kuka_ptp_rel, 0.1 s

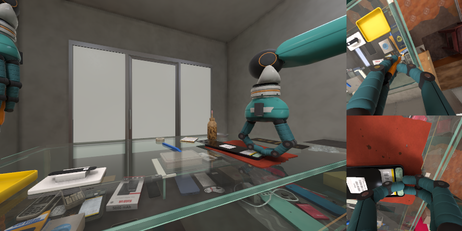R joints 115 96 -110 116 106 -75 -155, 378 -367 9, 0 1 -100, -98 -22 0, 0, tips 0 -9 128, 12 5 130, -12 5 130. L joints 113 49 -87 49 -67 102 85, 576 232 144, -6 -5 -100, 50 86 -7, 0, tips 0 -7 136, 12 -22 156, -12 -15 155. Torso joints 483. Base. Head -22 0. Camera 191 -34 112, 92 -38 0, -38 -92 0

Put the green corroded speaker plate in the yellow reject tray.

R: GRIP(18.8)
R: SET_thumb({thumb_x 0.0, thumb_y -2.1, thumb_z 0.1})
R: SET_index({index_x 0.0, index_y 2.3, index_z 0.0})
R: SET_middle({middle_x 0.0, middle_y 2.2, middle_z 0.0})
